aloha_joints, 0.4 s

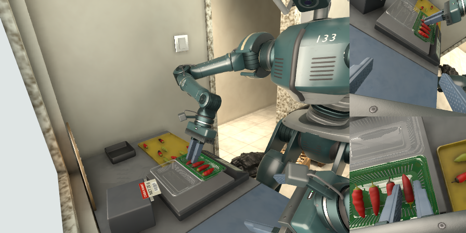R joints 75 51 -98 125 -138 75 83, 438 -178 62, 47 -1 -88, -1 -100 0, 20. L joints 43 44 -41 86 112 -76 131, 485 147 131, -5 -85 -52, -94 -14 32, 110. Torso joints 329. Base. Camera 780 341 438, -47 -82 -32, -84 52 -12
[0.751, 0.775, -0.713, 1.507, 1.955, -1.332, 2.287, 1.00, 1.309, 0.893, -1.711, 2.180, -2.402, 1.303, 1.454, 0.18, 0.329, 0.000, 0.000, 0.000]

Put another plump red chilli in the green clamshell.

[0.751, 0.775, -0.712, 1.507, 1.955, -1.332, 2.288, 1.00, 1.347, 0.880, -1.681, 2.202, -2.350, 1.388, 1.524, 0.18, 0.328, 0.000, 0.000, 0.000]
